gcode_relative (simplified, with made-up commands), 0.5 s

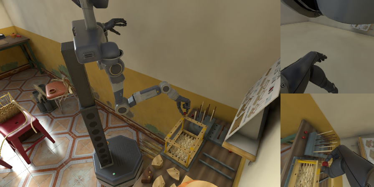R 489 -346 196, 0 -50 -87, 100 1 0, 6, tips 15 31 124, 16 59 125, 7 45 63, -10 43 56, -22 42 51. L 279 318 601, 89 -2 -45, -35 58 -73, 96, tips 15 12 123, 21 -106 124, 4 -106 125, -13 -107 122, -28 -104 102. Base. Camera -33 -979 980, 25 75 -62, 94 -35 -5

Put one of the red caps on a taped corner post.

T1 G91 G1 X1.7 Y0.9 Z-6.5 A-0.8 B-2.4 C0.0 S0.0
